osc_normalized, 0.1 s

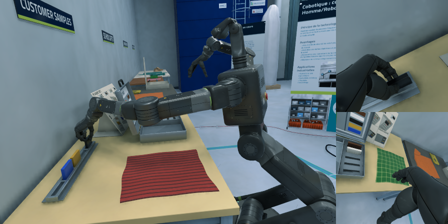R 361 -271 1094, 0 0 -100, 100 0 0, 96, tips 15 -12 123, 21 106 124, 4 106 125, -13 107 122, -28 104 102. L 727 388 858, 14 -22 -97, -85 -53 0, 10, tips 15 -34 125, 24 -59 125, 6 -58 126, -10 -40 66, -21 -39 60. Base. Camera -142 1075 1245, 47 -84 -26, -88 -47 -7

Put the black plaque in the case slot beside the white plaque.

[0.000, 0.000, 0.000, 0.000, 0.000, 0.000, -1.00, 0.000, 0.000, 0.000, 0.000, 0.000, 0.000, 0.000, 0.000, 0.000, 0.000, 0.000, 0.000, 0.000, 0.000, 0.000, 0.000, 0.000, 0.000, 0.000, 0.000, 0.000, 0.81, 0.000, 0.000, 0.000, 0.001, 0.006, 0.001, 0.000, 0.000, 0.000, 0.000, 0.000, 0.000, 0.000, 0.000, 0.000, 0.000, 0.000, 0.000]
